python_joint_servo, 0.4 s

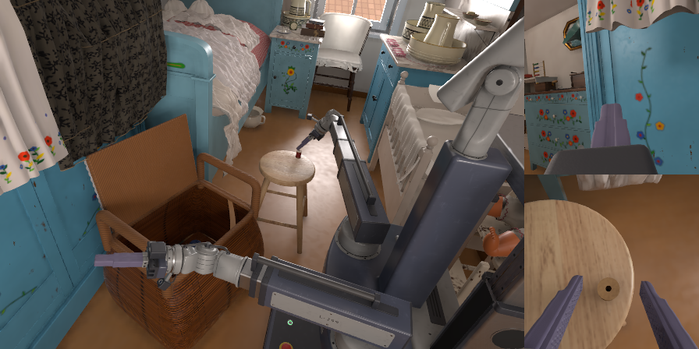R joints 79 140 143 30 -76 112, 300 -876 527, 52 -14 -84, -26 -96 0, 64. L joints -7 7 13 -115 -41 109, 663 236 792, 83 49 27, 51 -86 0, 0. Torso joints 238. Camera 273 638 1404, 11 -80 -59, -97 -21 9
right.servo_j([1.386, 0.140, 0.143, 0.527, -1.330, 1.957])
right.gripper.move(0.064)
left.servo_j([-0.122, 0.007, 0.013, -2.000, -0.708, 1.902])
left.gripper.move(0.000)
torso.move(0.238)

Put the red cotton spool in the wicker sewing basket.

right.servo_j([1.336, 0.149, 0.152, 0.362, -1.390, 2.031])
right.gripper.move(0.050)
